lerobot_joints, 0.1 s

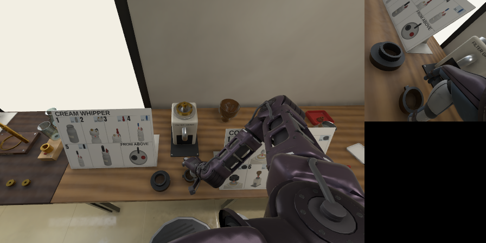R joints 69 47 -138 123 -11 -62 116, 332 -152 64, 0 1 -100, 98 20 0, 74, tips 13 -4 104, 19 83 106, 5 83 105, -8 33 55, -18 33 50. Torso joints 749. Base. Head -22 51. Camera 121 -31 725, 58 -23 -78, -37 -93 0
{"j1.pos": 68.7, "j2.pos": 47.1, "j3.pos": -138.4, "j4.pos": 122.6, "j5.pos": -11.1, "j6.pos": -62.3, "j7.pos": 116.2, "grip.pos": 92, "thumb_x.pos": 12.7, "thumb_y.pos": -4.0, "thumb_z.pos": 104.2, "index_x.pos": 19.4, "index_y.pos": 82.5, "index_z.pos": 105.6, "middle_x.pos": 5.0, "middle_y.pos": 82.6, "middle_z.pos": 105.0, "ring_x.pos": -8.1, "ring_y.pos": 33.3, "ring_z.pos": 55.5, "little_x.pos": -17.9, "little_y.pos": 32.6, "little_z.pos": 49.9, "t1.pos": 749.4, "forward.pos": 0.0, "left.pos": 0.0, "turn_left.pos": 0.0, "pan.pos": -21.8, "tilt.pos": 51.2}

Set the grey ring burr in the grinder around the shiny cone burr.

{"j1.pos": 62.9, "j2.pos": 47.4, "j3.pos": -134.1, "j4.pos": 118.0, "j5.pos": -12.9, "j6.pos": -60.0, "j7.pos": 114.9, "grip.pos": 92, "thumb_x.pos": 12.8, "thumb_y.pos": -4.0, "thumb_z.pos": 104.1, "index_x.pos": 19.7, "index_y.pos": 83.0, "index_z.pos": 105.1, "middle_x.pos": 5.1, "middle_y.pos": 82.4, "middle_z.pos": 105.0, "ring_x.pos": -8.1, "ring_y.pos": 33.3, "ring_z.pos": 55.5, "little_x.pos": -17.3, "little_y.pos": 32.6, "little_z.pos": 49.3, "t1.pos": 750.4, "forward.pos": 0.1, "left.pos": 0.0, "turn_left.pos": 0.0, "pan.pos": -21.8, "tilt.pos": 51.2}
